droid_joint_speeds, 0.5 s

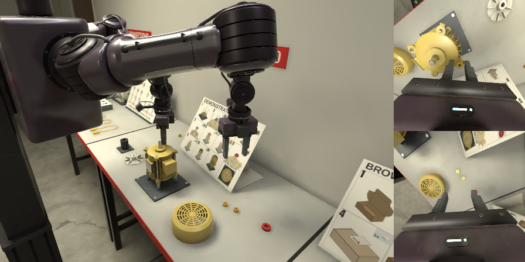R joints 120 62 -130 108 -73 8 72, 446 -331 241, 0 0 -100, 87 -49 0, 56. L joints 101 9 -116 102 -64 5 -38, 404 -4 179, 0 0 -100, 63 78 0, 26. Torso joints 860. Base. Camera -110 -711 635, 64 64 -43, 71 -70 2

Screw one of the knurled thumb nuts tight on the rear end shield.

[0.01, 0.00, 0.00, 0.00, -0.01, 0.01, 0.00, 0.49, -0.17, 0.07, 0.20, -0.03, -0.21, -0.13, 2.13, 0.77, -0.004, 0.000, 0.000, 0.000]
